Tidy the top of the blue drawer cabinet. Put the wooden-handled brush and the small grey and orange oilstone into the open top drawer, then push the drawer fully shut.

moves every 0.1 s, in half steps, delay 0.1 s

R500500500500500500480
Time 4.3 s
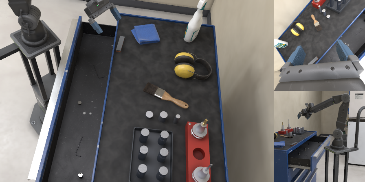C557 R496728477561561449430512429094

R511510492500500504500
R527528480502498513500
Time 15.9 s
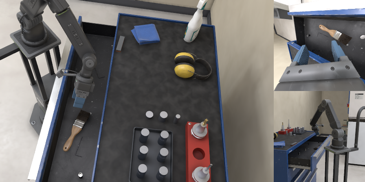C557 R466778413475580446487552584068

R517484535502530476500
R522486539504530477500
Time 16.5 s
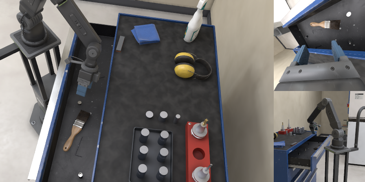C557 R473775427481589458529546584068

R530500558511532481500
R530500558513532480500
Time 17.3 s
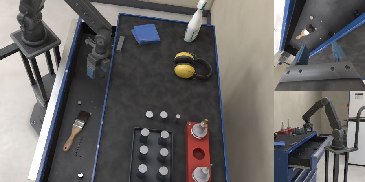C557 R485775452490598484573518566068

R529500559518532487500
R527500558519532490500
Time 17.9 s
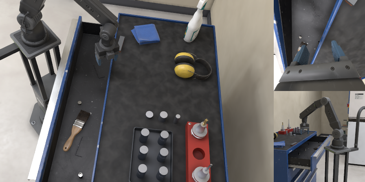C557 R495774471499600509593497537068

R527500558524530497500
R529498559523530499500
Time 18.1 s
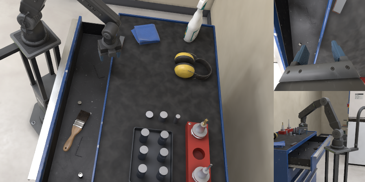C557 R497774475501599515595495529068

R528496557525530500500
R528496557527530501500
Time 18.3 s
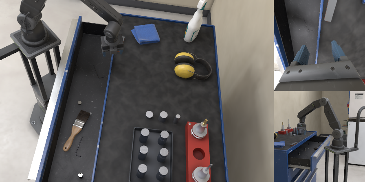C557 R501774483504597526599492515068

R528498557526528503500
R527498558527526506500
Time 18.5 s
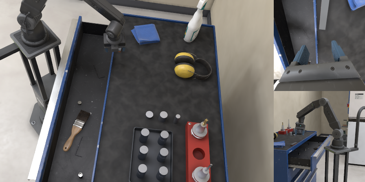C557 R504774490506594534600492503068

R526496556527526506500
R526496553526526507500
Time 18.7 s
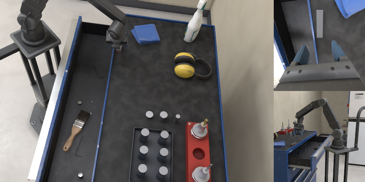C557 R506773494507591541600494496068

R522498544521520507500
R515498531516514504500
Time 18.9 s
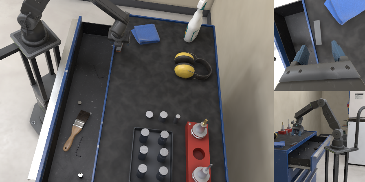C557 R509773500509587548599498486068

R507498516
R502500505504502500500
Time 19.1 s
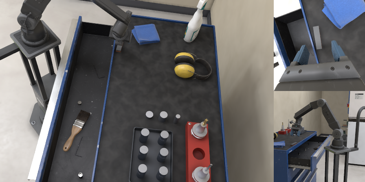C557 R510773503510585552598500481068

hold
R500500500500500500500
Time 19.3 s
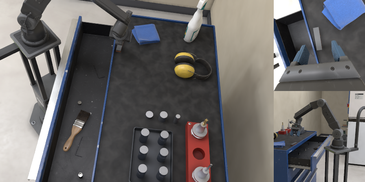C557 R510773503510584553598500481068

hold
R501502503500500500471
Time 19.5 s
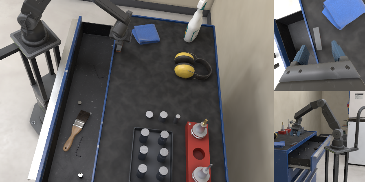C557 R510773503510584553598500481068

R499518511
R499534522
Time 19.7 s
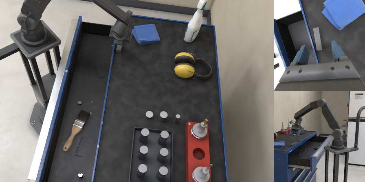C557 R510773503510584553598500481068

R498544529
R499548531
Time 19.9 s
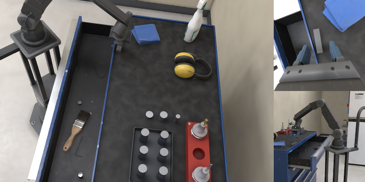C557 R510779507510584553598500481049

R500544530
R500538525
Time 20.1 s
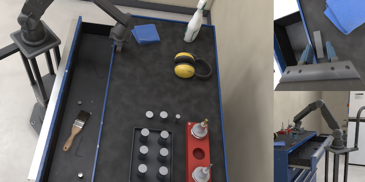C557 R510784510510584553598500481039

R501530519
R502522513
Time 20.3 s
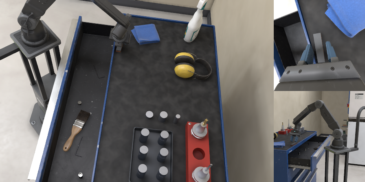C557 R510787512510584553598500481039

R509512505
R513506501
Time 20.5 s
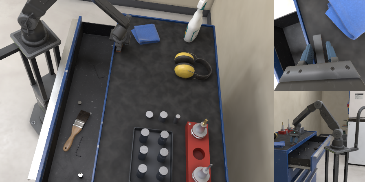C557 R511789513510584553598500481039

R510508499
R503512499
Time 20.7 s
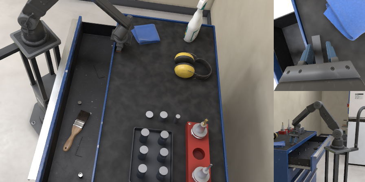C557 R512789513510584553598500481039

R500510500
hold
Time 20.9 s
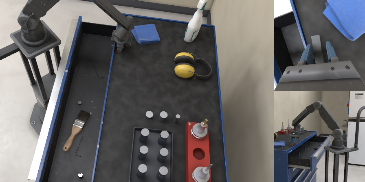C557 R512791513510584553598500481039

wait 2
R500500500498500499461
hold
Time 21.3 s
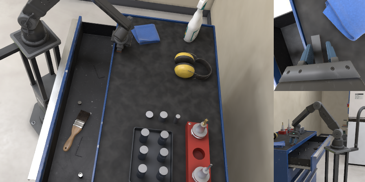C557 R512791513510584553598500481039

hold
hold
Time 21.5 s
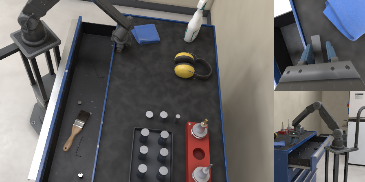C557 R512791513510585552598500481039

hold
hold
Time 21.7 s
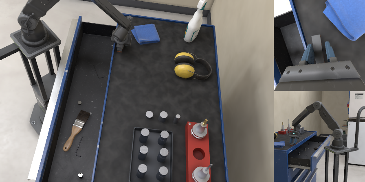C557 R512791513510585552598500481030

hold
hold
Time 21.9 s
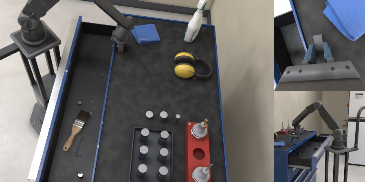C557 R512791513510585552598500481025

R500484496
R497456489502500501500
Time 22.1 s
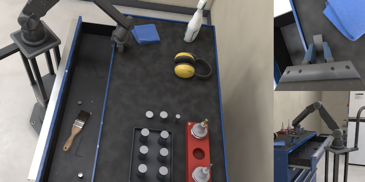C557 R512791513510585552598500481024

R497434485
R498428483
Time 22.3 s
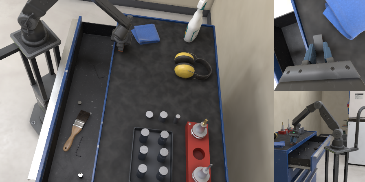C557 R511785511510584553598500481024

R499446486
R499474493
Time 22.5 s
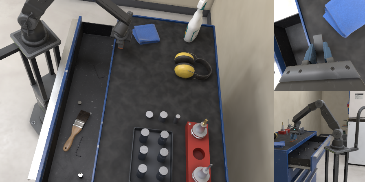C557 R511777510510584553598500481024

hold
hold
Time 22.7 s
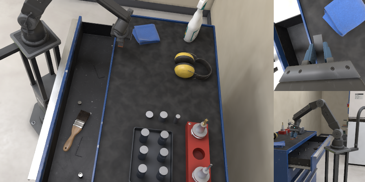C557 R511776509510584553598500481024

R496500491500510500500
R490498481503520499500
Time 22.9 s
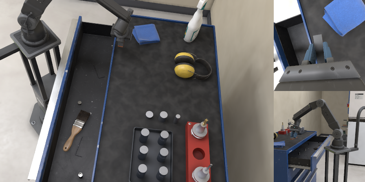C557 R511776509510584553598500481024

R485496473505530498500
R482498470505534498500
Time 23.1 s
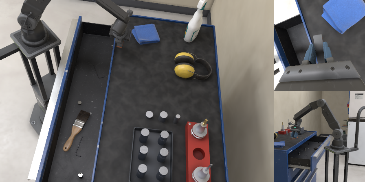C557 R510775507515584553596500472024

R482498467504538497500
R482498467504538497500
